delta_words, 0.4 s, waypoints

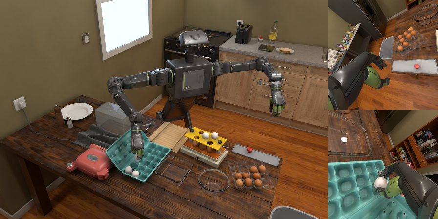R -146 1033 1181, -12 99 -3, 24 0 -97, 31, tips 15 23 124, 24 68 126, 6 71 125, -10 41 57, -21 41 52. L 681 856 1379, 0 100 0, -5 0 100, 34, tips 15 -22 124, 24 -71 125, 6 -71 125, -10 -40 66, -21 -39 60. Base. Camera 1910, 0 52 86, 100 -1 0

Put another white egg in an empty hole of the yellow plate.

R right 93 up 34 away 27 tipaway 1 ccw 13 tipright 3 close 15t502518496i499491498m500492498r500501499l500501499 L right 1 down 1 close 1t500501500i500500500m499500501r500500499l499500499 B500500500
